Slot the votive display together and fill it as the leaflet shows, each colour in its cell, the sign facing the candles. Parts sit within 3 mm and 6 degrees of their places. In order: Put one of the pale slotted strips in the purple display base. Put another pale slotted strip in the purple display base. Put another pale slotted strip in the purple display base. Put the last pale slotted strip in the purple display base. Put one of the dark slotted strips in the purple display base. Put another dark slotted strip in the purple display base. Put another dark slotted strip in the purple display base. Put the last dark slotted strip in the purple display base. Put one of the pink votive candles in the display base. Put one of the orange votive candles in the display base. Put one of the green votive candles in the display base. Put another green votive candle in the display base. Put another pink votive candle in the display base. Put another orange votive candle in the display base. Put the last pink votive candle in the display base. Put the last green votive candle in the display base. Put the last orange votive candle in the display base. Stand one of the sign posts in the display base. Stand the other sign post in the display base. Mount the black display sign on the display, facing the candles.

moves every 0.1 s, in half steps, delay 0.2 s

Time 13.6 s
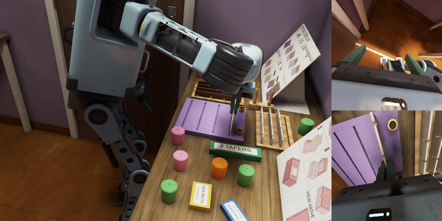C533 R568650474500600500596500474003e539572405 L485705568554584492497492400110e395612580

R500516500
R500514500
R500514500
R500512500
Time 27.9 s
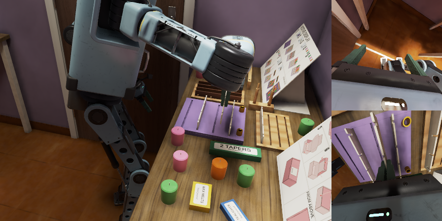C533 R556643477500600499596500473003e538569404 L485705568554584492497492400110e395612580

R496512502
R500504500
hold
hold
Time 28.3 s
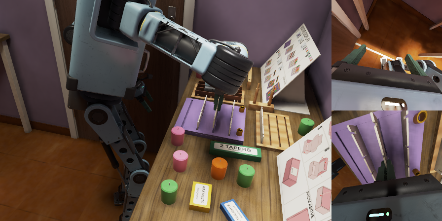C533 R553648478500600499596500473003e538572405 L485705568554584492497492400110e395612580

R503508500501500501500
R503516500
R503518500503500500500
R500516500
R500516500
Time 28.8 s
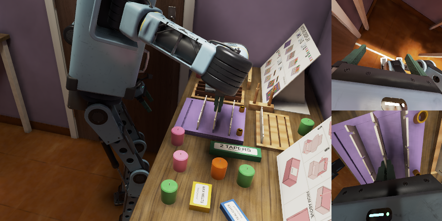C533 R553651478499600500596501473003e538573405 L485705568554584492497492400110e395612580

R500516500
R500514500
R500512500
R500508500
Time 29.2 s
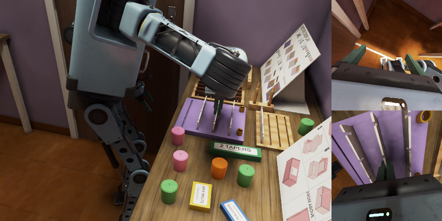C533 R553654478500600501596501473003e538575405 L485705568554584492497492400110e395612580

hold
hold
R500504500501500501517
hold
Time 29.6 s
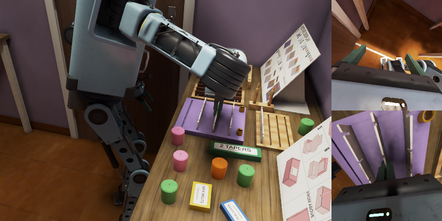C533 R553655478500600500596500473003e538575406 L485705568554584492497492400110e395612580

hold
hold
R501490499
R500470500
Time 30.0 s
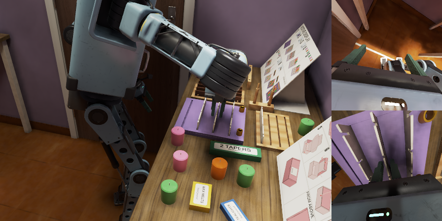C533 R553655478499600501596501473020e538575406 L485705568554584492497492400110e395612580

R500446500
R499426501
R500424500
R499438499
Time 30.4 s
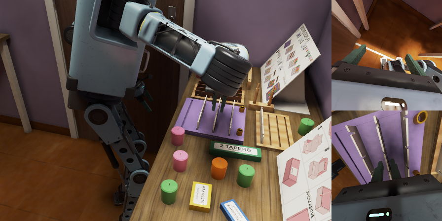C533 R554647478499600501596501473020e538573404 L485705568554584492497492400110e395612580

R499462499
Re503486500
hold
R501500501
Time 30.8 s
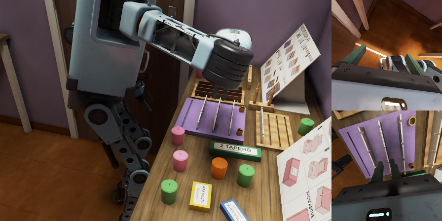C533 R553636478499600501596501473020e538566402 L485705568554584492497492400110e395612580

hold
R500500500 B498502502
B493507509
B485515518
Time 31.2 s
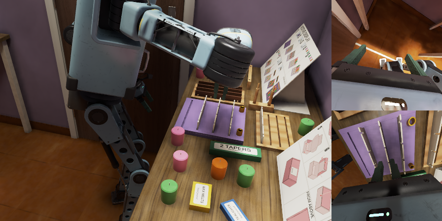C533 R553636478499600501596501473020e538566403 L485705569554584492497492400110e394612580

B477522527
B470527533
B467530537
B466532539
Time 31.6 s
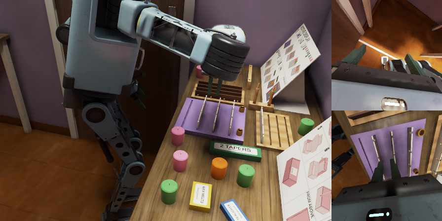C533 R546636492499600501598501481020e536566416 L471705577554584496504492400110e380612582

B467531538
B470527534
B476522528
B484515520
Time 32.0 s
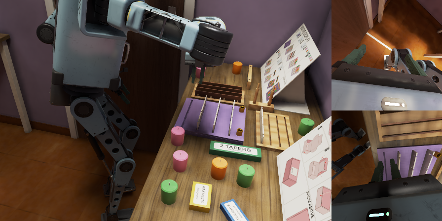C533 R533636511499600500600501490020e531566431 L450705588555584501514492401110e362612584

B492508511
R506502500500500500500
R504502498
hold
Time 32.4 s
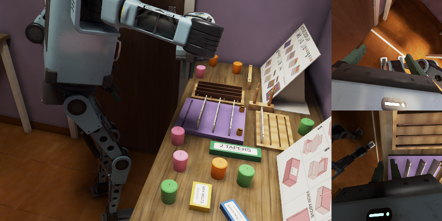C533 R526636519499600500600501496020e528566442 L439705592555584504519492402110e349612583

hold
hold
hold
hold
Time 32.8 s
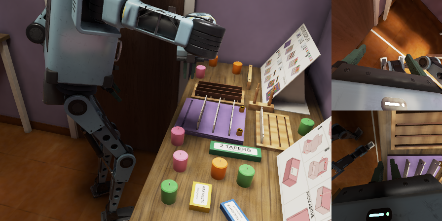C533 R527636519499600500600501495020e528566442 L440705592555584504519492402110e349612583

R515500487500502500500
R533502473
R556502457500504500500
R570502445500506500500
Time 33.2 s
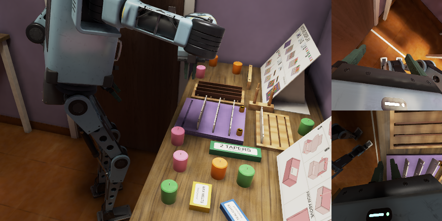C533 R530636516499600500600501495020e527566440 L440705592555584504519492402110e349612583

R581502436500508500500
R584504433500508500500
R584504433500508500500
R585502434500508497500
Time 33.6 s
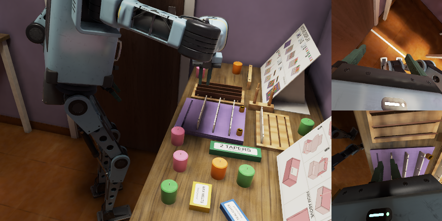C533 R547637503499600500599501489020e522564431 L440705592555584504519492402110e349612583

R587502433500508497500e492490488
R585504432500508500500e497490494
R587502433500508500500
R585502434499508499500
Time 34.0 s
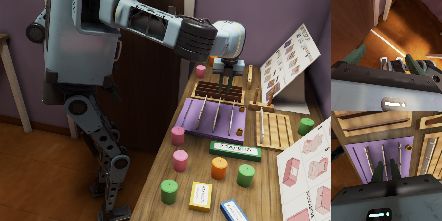C533 R565637489499600500599501484020e520562428 L440705592555584504519492402110e349612583

R584504433499506499500
R584504433499506499500
R581510436499508499500
R573518445499508499500
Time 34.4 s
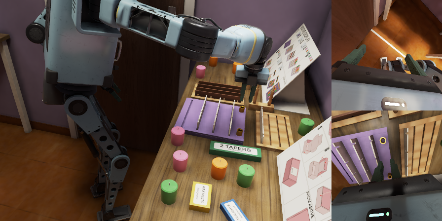C533 R581638477499600500598501479020e521563430 L440705592554584504519492402110e349612583

R547528464
R521532484
R507522495
R503508500
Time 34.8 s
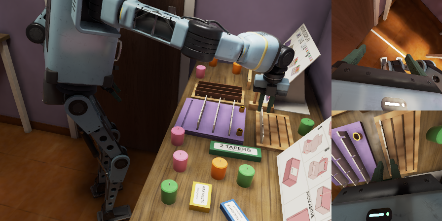C533 R594643467499600500597501475020e525566437 L440705592554584504519492402110e349612583

hold
hold
R500518500
R501536501
R501548501
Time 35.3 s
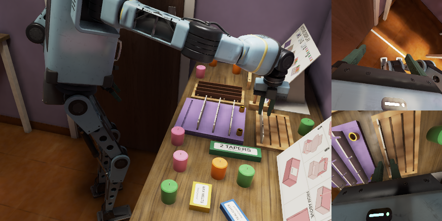C533 R594645467500600500597500475020e526567438 L440705592555584504519492402110e349612583

R501548501
R500542500
R500532500
R501516501
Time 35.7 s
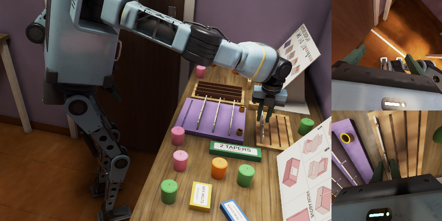C533 R594655467500600499597500475020e527572442 L440705592554584504519492402110e349612583

R500506500
hold
R499500499501498501480
hold
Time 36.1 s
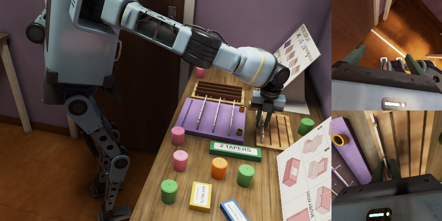C533 R594658467500600500597500475020e527574443 L440705592555584504519492402110e349612583

R500500500500500500500
hold
R500496500
R500480500
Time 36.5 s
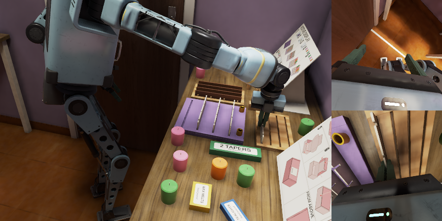C533 R594658467499600500597501476003e527574443 L440705592554584504519492402110e349612583

R499458501
R487432505
R471420508
R440432515e469456439
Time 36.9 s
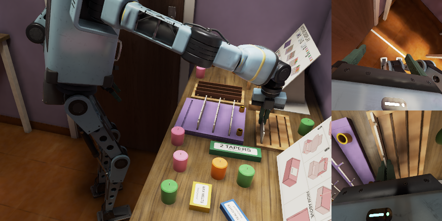C533 R594652467500600500597500476003e526569439 L440705592555584504519492402110e349612583

R413456523
R398472528501502501500
R394476530
R392484531
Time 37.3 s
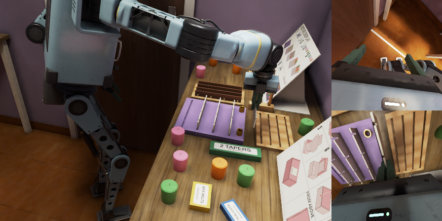C533 R583640470500600500597500476003e520563429 L440705592555584504519492402110e349612583

R391492532
R389502531499502501500
R389506531
R389510531
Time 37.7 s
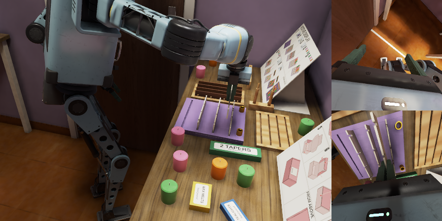C533 R560636476500600500597500475003e511561418 L440705592555584504519492402110e349612583

R394512530
R405528526501502501500
R423544521e502510504
R452550513
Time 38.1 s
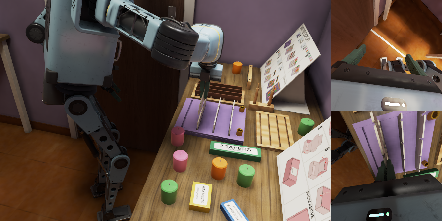C533 R536637482500600499597499474003e506561414 L440705592555584504519492402110e349612583

R480544506
R494530503
hold
hold
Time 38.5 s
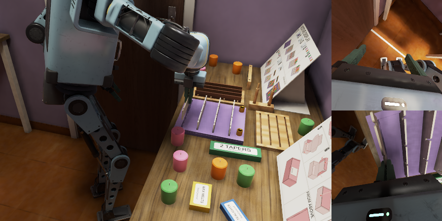C533 R525648485500600500596500473003e507564415 L440705592554584504519492402110e349612583

hold
hold
hold
R501500499
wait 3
R503508500
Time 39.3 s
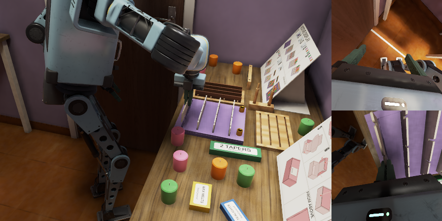C533 R525648485500600500596500473003e507564415 L440705592555584504519492402110e349612583

R503516500
R501520501
R503518500
R501516499
R500514500
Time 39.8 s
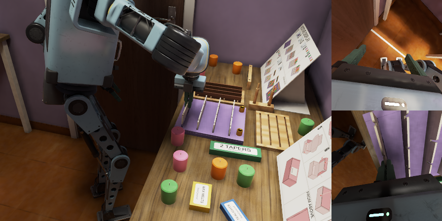C533 R526652485500600500596500473003e508566416 L440705592554584504519492402110e349612583

R499514501500498500500
R500512500
R500508500500500500500
hold
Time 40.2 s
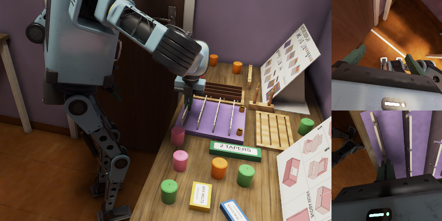C533 R526654485500600500596500474003e509567417 L440705592555584504519492402110e349612583

hold
R500504500500500500517
hold
hold
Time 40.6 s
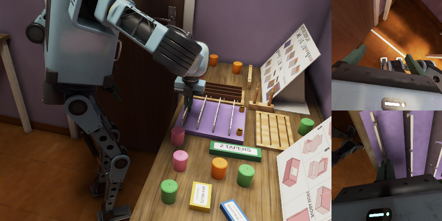C533 R526655485500600500597500474011e509567417 L440705592554584504519492402110e349612583

R500498500
R500488500
R500468500
R503448503500504500500
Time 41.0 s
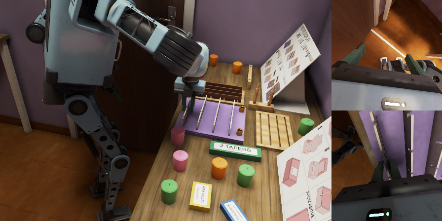C533 R526655485500600500597500474020e509567417 L440705592554584504519492402110e349612583

R507430507500510500500
R516442512500520500500
R525472520500530500500
R531496526500536500500
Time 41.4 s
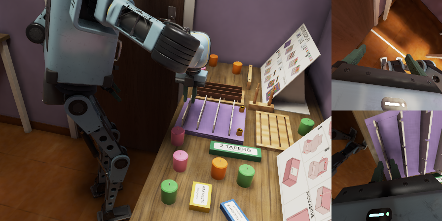C533 R527642487500600500594500466020e508563415 L440705592555584504519492402110e349612583

R532502527501538501500e529502527
R532502527500540500500
R532500527500540500500
R532500527500540500500
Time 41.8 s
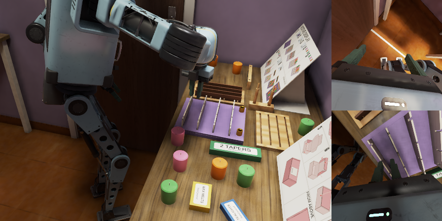C533 R534642492500600500581500441020e513564421 L440705592554584504519492402110e349612583

R532502527500538500500
R532504527500538500500
R532502527500538500500
R531502526500540500500
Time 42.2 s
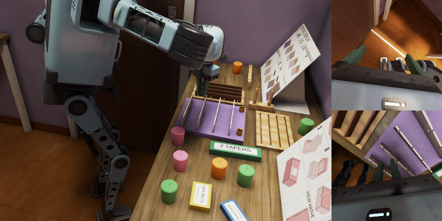C533 R541642498500600500561500420020e518566427 L440705592554584504519492402110e349612583

R531502526500540500500
R532502527500538500500
R532502527500538500500
R532500527500538500500
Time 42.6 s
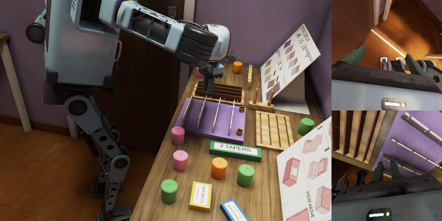C533 R547643503500600500538500408020e522568431 L440705592554584504519492402110e349612583

R532500527500538500500
R532502527501538499500e517500532
R532502527501540499500
R531500526500538500500
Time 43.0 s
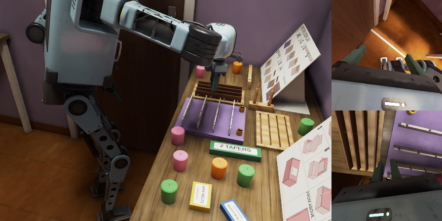C533 R553643509499600500510500401020e525569438 L440705592554584504519492402110e349612583

R526504524499536501500
R523506522500530500500
R519514515500522497500
R510516507500512497500
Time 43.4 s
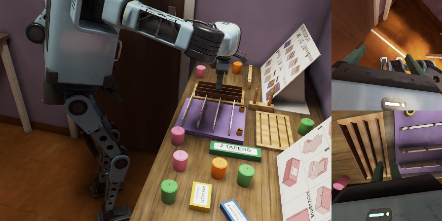C533 R560644515499600500483500402020e529570445 L440705592554584504519492402110e349612583

R503510503500504500500
hold
hold
hold
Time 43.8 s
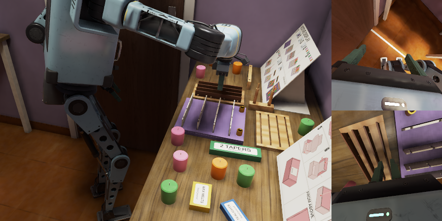C533 R561646516500600500475500403020e529572448 L440705592554584504519492402110e349612583

R496516502500498500500
R493532505
R493544505
R499546504
R499542501
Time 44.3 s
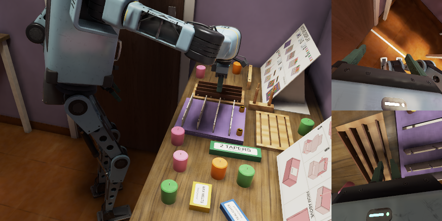C533 R561649517500600500476500403020e529573449 L440705592554584504519492402110e349612583

R500530500
R501516499
R500506500
hold
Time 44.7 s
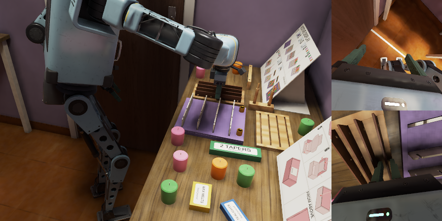C533 R560658517500600500476500403020e529578451 L440705592554584504519492402110e349612583

R500500500500500500480
R500500500
hold
hold
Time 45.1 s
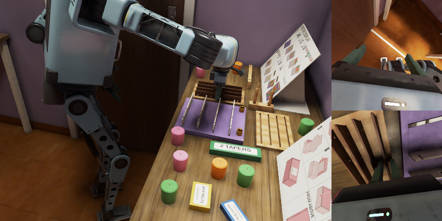C533 R560659517500600500476500403018e529578451 L440705592555584504519492402110e349612583

R500496500
R500480500
R499460499
R495436487
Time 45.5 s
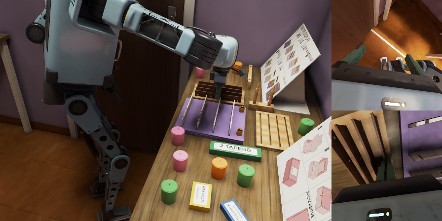C533 R560658517500600500476500403003e529577450 L440705592554584504519492402110e349612583

R490424472
R482426445
R472442422e467460421
R465460405e456464415
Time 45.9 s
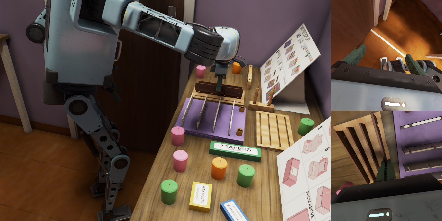C533 R559644513500600500476500403003e527570442 L440705592555584504519492402110e349612583

R464476401500502503500
R464490398
R464502398500502500500
R464508398
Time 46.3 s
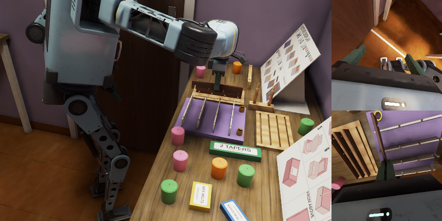C533 R553637496500600500475500403003e519565427 L440705592555584504519492402110e349612583

R464508398500502500500
R467506401
R470508409499502501500
R478514436
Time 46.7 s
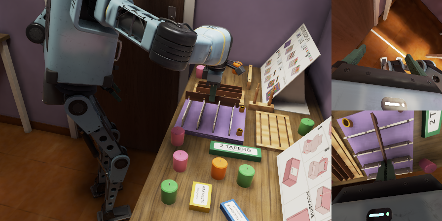C533 R546637473500600500474500403003e503561411 L440705592555584504519492402110e349612583

R487520464
R495514485
hold
hold
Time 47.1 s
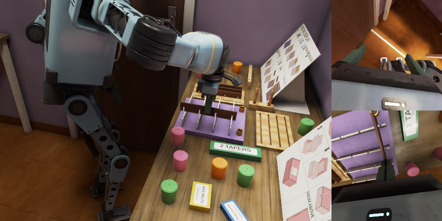C533 R541640459499600500473500404003e493557405 L440705592555584504519492402110e349612583

hold
R501508501
R503516500500500497500
R503520500
R500518500
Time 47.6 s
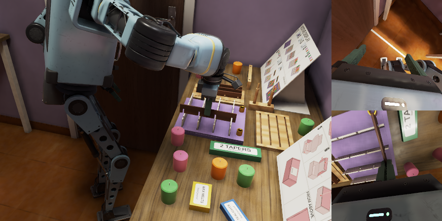C533 R541642458500600500473500404003e493558405 L440705592555584504519492402110e349612583

R500516500
R500514500
R500514500
R500514500
